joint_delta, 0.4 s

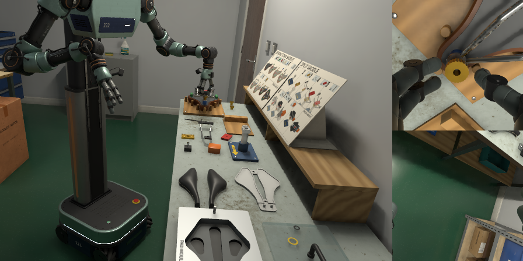R joints -28 26 143 7 -81 53, 380 -300 208, 55 -11 -83, 68 -51 52, 126, tips 0 -75 146, 12 74 147, -12 74 147. L joints -5 44 103 44 -94 -93, 398 435 120, 0 1 -100, 21 98 1, 35, tips 0 27 146, 12 -25 147, -12 -25 147. Torso joints 858. Base. Camera 1128 -1077 557, -42 83 -38, 87 48 9

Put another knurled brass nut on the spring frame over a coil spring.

Ri500500500m500500500 L448580578494590736501t500500500i500501500m500500500 B500500500
